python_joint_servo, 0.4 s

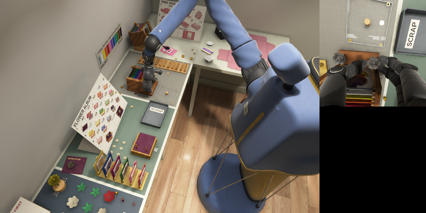R joints -40 131 28 118 -58 18 75, 654 -415 68, 0 2 -100, 32 95 2, 30, tips 0 -26 176, 15 27 178, -15 26 178. Torso joints 547. Base. Camera 626 655 1204, -2 -62 -78, -100 3 1
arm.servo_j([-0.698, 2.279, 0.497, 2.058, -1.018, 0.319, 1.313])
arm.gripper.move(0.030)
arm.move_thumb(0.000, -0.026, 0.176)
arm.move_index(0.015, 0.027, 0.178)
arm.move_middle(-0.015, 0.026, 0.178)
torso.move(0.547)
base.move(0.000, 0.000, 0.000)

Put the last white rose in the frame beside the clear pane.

arm.servo_j([-0.719, 2.278, 0.493, 2.060, -1.002, 0.298, 1.316])
arm.gripper.move(0.016)
arm.move_thumb(0.000, -0.024, 0.176)
arm.move_index(0.015, 0.025, 0.178)
arm.move_middle(-0.015, 0.024, 0.178)
